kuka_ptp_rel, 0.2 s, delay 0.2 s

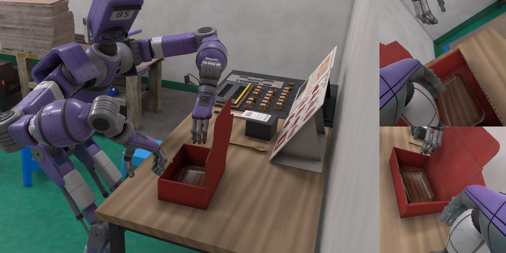R joints 71 77 -23 99 106 -80 -37, 469 -359 173, 0 0 -100, 59 80 0, 52, tips 15 14 124, 21 80 125, 4 80 125, -13 81 122. L joints 134 30 -103 102 106 -45 -9, 491 -38 147, 0 0 -100, -24 97 0, 63, tips 15 -7 125, 21 -86 125, 4 -85 125, -13 -86 121. Torso joints 376. Base. Camera 971 -1167 764, -37 82 -43, 90 43 4

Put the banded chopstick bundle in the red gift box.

R: GRIP(52.1)
L: GRIP(71.2)
L: SET_thumb({thumb_x 0.3, thumb_y 7.3, thumb_z -1.4})
L: SET_index({index_x -2.1, index_y -6.1, index_z -1.6})
L: SET_middle({middle_x 1.7, middle_y 10.0, middle_z -26.0})
L: SET_ring({ring_x 1.2, ring_y 16.0, ring_z -34.8})
